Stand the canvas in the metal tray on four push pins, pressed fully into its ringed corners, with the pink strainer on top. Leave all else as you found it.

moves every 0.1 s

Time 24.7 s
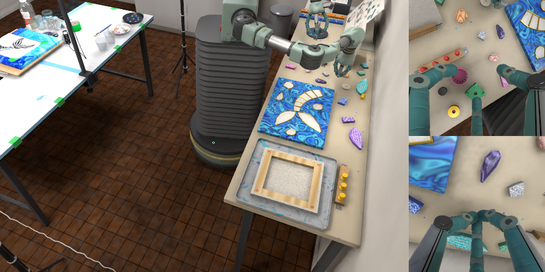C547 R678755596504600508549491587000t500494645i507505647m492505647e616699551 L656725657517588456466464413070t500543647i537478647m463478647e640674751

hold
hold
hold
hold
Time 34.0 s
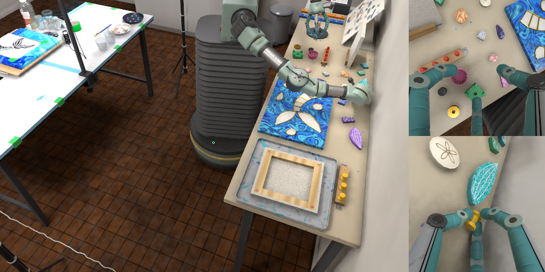C547 R705768567552558563585459467014t500485647i513507647m487508648e606728548 L656725656517589457466464413070t500543647i537478647m463478647e640674751

Rt500510494i486492491m515491490
Rt500515491i482490488m519489487
Rt500514492i484491490m517489488
R498499502t500513493i486493491
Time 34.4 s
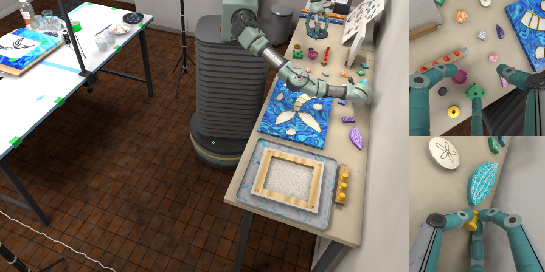C547 R706768567552557563585459467009t500486645i510505644m490507646e606728548 L656725656517589457466464413070t500543647i537478647m463478647e640674752

Ri486493492m516488489
hold
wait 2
R498496502
R498493502m515487489
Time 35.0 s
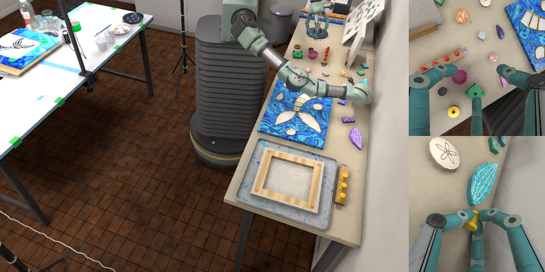C547 R705768568552557563585459467009t500486645i510505645m490507646e606728548 L656725656517589457466464413070t500543647i537478647m463478647e640674751

R497491502
R496487502
R489480505499500500500
R481472509498499500500
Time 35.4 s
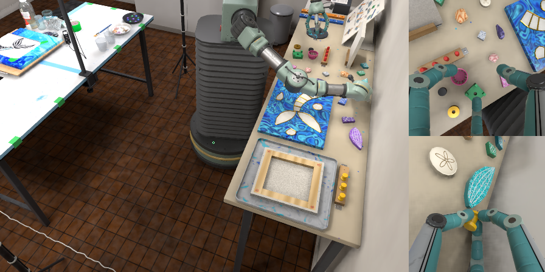C547 R704763568552558563585459468009t500486645i509505644m489507646e604728546 L656725656517589457466464413070t500543647i537478647m463478647e640674752

R478473512495496501500i487494492m515486488
R479478513491493501500
R484485514488490501500
R487489513486489501500
